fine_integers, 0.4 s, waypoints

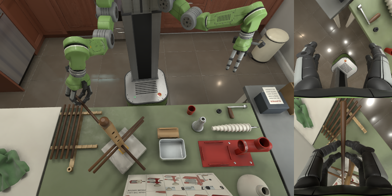R 570 -346 244, 25 -30 -92, -60 70 -39, 7, tips 18 -11 147, 18 13 146, -18 11 146, -18 -12 146. L 402 488 210, 15 13 -98, 71 -71 2, 126, tips 18 74 147, 18 -74 147, -18 -74 147, -18 74 147. Base. Camera 953 -60 854, -50 4 -86, 11 99 -2
56978,-34635,24393,-10190,27680,-5657,724,1835,-1065,14677,1842,1260,14630,-1842,1141,14648,-1842,-1201,14618,40164,48824,21037,-28337,-11756,-2917,12610,1842,7400,14657,1842,-7407,14654,-1842,-7407,14654,-1842,7408,14653,0,0,0

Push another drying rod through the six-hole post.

57616,-34006,24475,-10312,27621,-5640,0,1831,-365,14412,1842,281,14249,-1842,192,14212,-1842,-310,14290,40178,48829,21030,-28350,-11763,-2915,12610,1842,7401,14657,1842,-7409,14653,-1842,-7409,14653,-1842,7408,14653,12,-13,-1
